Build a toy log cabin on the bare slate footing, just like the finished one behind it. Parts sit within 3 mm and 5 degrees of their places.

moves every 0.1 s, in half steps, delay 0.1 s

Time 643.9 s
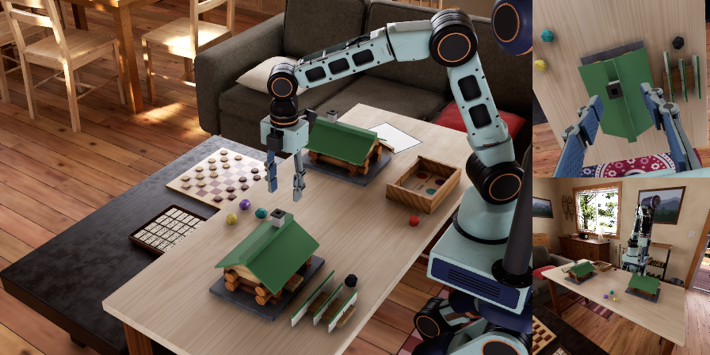C533 R510705560500600501583501444069e595612548

R536468497500500498500
R518488498
R506496499
R500500500
hold
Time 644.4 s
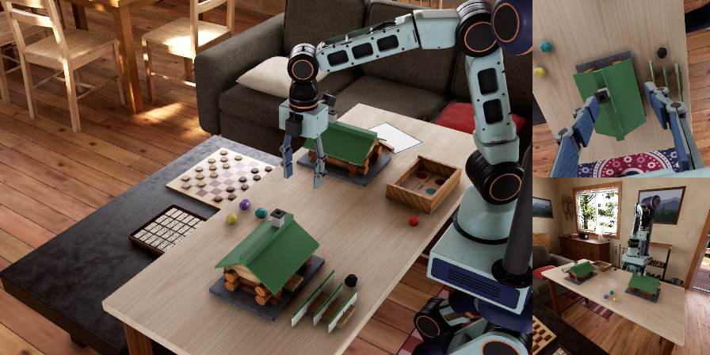C533 R515701559500600501583500444069e600610549

hold
hold
hold
hold
hold
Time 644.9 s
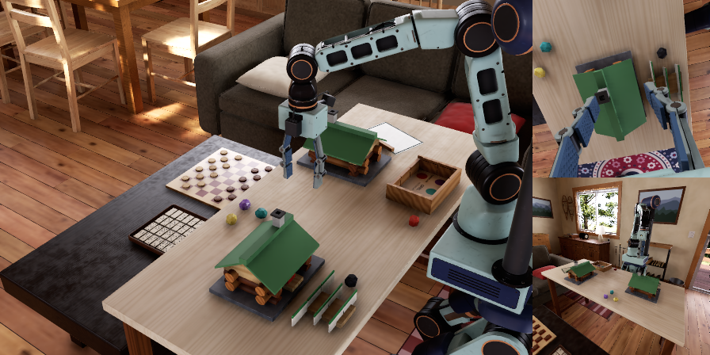C533 R515701559500600501583500444069e600610549

hold
hold
hold
hold
hold
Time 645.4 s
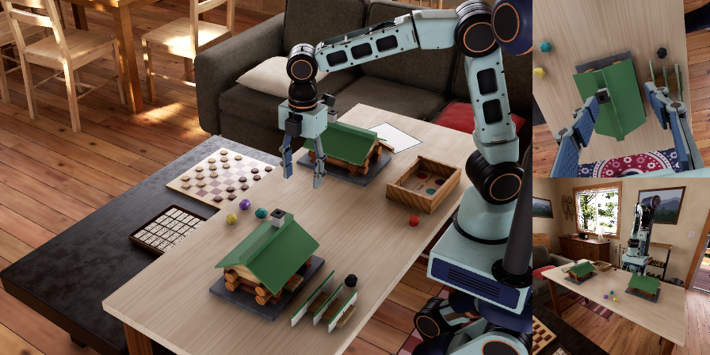C533 R515701559500600501583500444069e600610549

done
